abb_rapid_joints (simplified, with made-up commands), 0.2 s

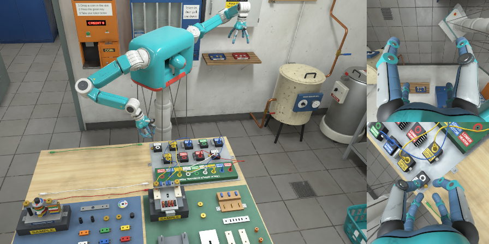R joints -41 60 8 137 55 -57 156, 230 -403 161, 38 21 -90, -60 -68 -42, 31, tips 0 -22 124, 22 0 123, 0 22 124, -21 0 123. L joints 65 96 -29 111 -64 116 -49, 327 425 533, 0 0 -100, 0 -100 0, 126, tips 0 73 123, 73 0 123, 0 -73 123, -73 0 123. Torso joints 660. Base. Camera 1132 -1393 1267, -45 66 -60, 81 59 4
T_ROB_R: MoveAbsJ [-41.4,59.8,8.3,136.7,55.1,-57.1,156.1], v10, fine, tool0;
T_ROB_R: g_MoveTo 30.5;
T_ROB_R: Set_thumb [0.0,-21.6,123.5];
T_ROB_R: Set_index [21.9,0.0,123.3];
T_ROB_R: Set_middle [0.0,22.3,123.6];
T_ROB_R: Set_ring [-21.4,0.0,123.4];
T_ROB_L: MoveAbsJ [65.3,96.0,-29.0,110.7,-64.4,115.6,-49.2], v10, fine, tool0;
T_ROB_L: g_MoveTo 126.1;
T_ROB_L: Set_thumb [0.0,72.7,123.1];
T_ROB_L: Set_index [72.8,0.0,123.1];
T_ROB_L: Set_middle [0.0,-72.8,123.1];
T_ROB_L: Set_ring [-72.8,0.0,123.1];
Set_torso [660.1];
Set_base [0.0,0.0,0.0];

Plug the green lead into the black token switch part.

T_ROB_R: MoveAbsJ [-47.8,53.3,12.9,136.9,63.0,-56.2,157.0], v200, fine, tool0;
T_ROB_R: g_MoveTo 30.3;
T_ROB_R: Set_thumb [0.0,-21.7,123.8];
T_ROB_R: Set_middle [0.0,22.9,123.5];
T_ROB_R: Set_ring [-21.3,0.0,123.5];
T_ROB_L: MoveAbsJ [65.5,95.9,-29.0,110.6,-64.4,115.7,-49.2], v10, fine, tool0;
